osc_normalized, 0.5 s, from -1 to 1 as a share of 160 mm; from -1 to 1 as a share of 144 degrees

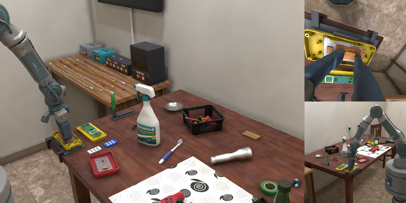R 497 -196 39, 23 0 -97, 72 67 17, 31. Base. Camera -763 -755 780, 90 11 -42, 9 -99 -5

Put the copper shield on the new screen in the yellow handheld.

[0.042, -0.081, 0.171, 0.001, 0.001, 0.000, -0.55, 0.000, 0.000, 0.000]
